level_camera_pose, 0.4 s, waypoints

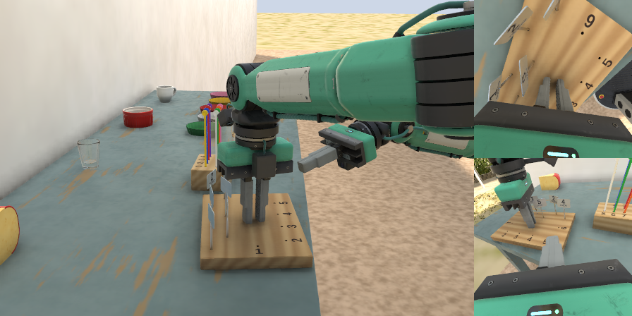R 128 291 872, -86 29 -43, -45 0 89, 0. L 29 334 745, -1 100 0, 94 1 35, 12. Camera 366, 0 30 95, 100 0 0
R532573468414529457455500589000 L507583436499600500594501535012

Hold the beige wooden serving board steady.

L508577437499600503595500532013
